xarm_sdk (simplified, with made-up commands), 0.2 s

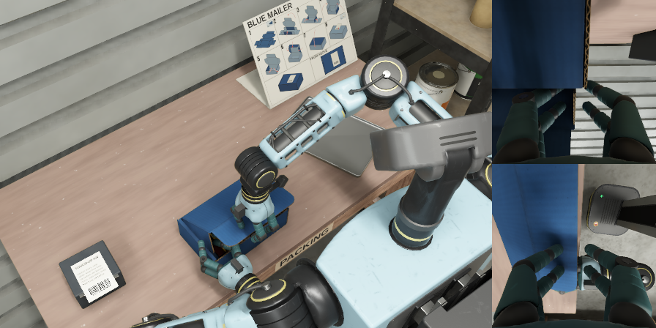R 357 95 192, 1 0 -100, -99 -12 -1, 29, tips 18 -23 131, 19 23 131, -19 23 131, -19 -23 131. L 415 185 112, 99 11 -3, -11 99 2, 25, tips 19 21 131, 19 -20 131, -19 -20 131, -19 21 131. Base. Camera -154 451 1193, 53 -34 -78, -55 -84 0
right.set_servo_cartesian([356.8, 94.8, 192.0, -179.6, 0.1, -82.9])
right.set_gripper_position(224)
right.move_thumb(18.5, -22.7, 131.3)
right.move_index(18.6, 22.9, 131.0)
right.move_middle(-18.6, 23.0, 131.3)
right.move_ring(-18.6, -23.1, 130.9)
left.set_servo_cartesian([415.2, 185.1, 112.0, 155.1, 87.8, 161.3])
left.set_gripper_position(194)
left.move_thumb(18.7, 21.2, 130.7)
left.move_index(18.6, -20.5, 130.9)
left.move_middle(-18.6, -20.3, 131.1)
left.move_ring(-18.6, 21.2, 131.2)
base.move(0.0, 0.0, 0.0)

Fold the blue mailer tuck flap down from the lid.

right.set_servo_cartesian([356.7, 94.9, 191.4, -179.7, 0.1, -82.9])
right.set_gripper_position(221)
right.move_thumb(18.5, -22.3, 131.1)
right.move_index(18.6, 23.3, 131.1)
right.move_middle(-18.6, 23.4, 131.3)
right.move_ring(-18.6, -22.9, 131.0)
left.set_servo_cartesian([414.2, 185.4, 112.1, 153.7, 87.8, 160.0])
left.move_thumb(18.8, 21.0, 131.2)
left.move_index(18.6, -21.3, 130.9)
left.move_middle(-18.6, -21.2, 131.1)
left.move_ring(-18.6, 21.8, 131.5)
